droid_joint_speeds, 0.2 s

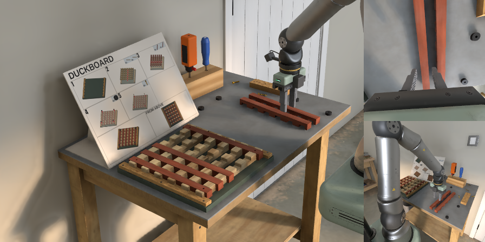R joints -26 7 -37 132 6 43 -9, 381 -60 56, 0 0 -100, -11 -99 0, 36. Torso joints 412. Base. Camera -463 1446 897, 58 -67 -46, -77 -64 -4

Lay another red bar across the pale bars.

[0.10, 0.25, 0.05, -0.23, 0.20, 0.04, -0.18, 0.67, 0.000, 0.000, 0.000, 0.00]
